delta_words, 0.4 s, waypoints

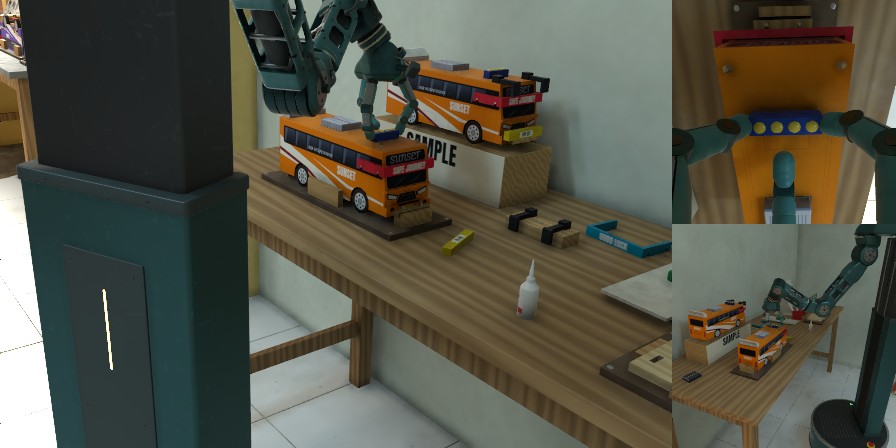R 91 312 1342, 1 100 -2, -100 1 -9, 44, tips 0 -39 152, 36 21 152, -8 5 143. Base. Camera 481, 1 36 93, 100 -3 0

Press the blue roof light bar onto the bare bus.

R down 6 close 15t500524493i466485487m499500500
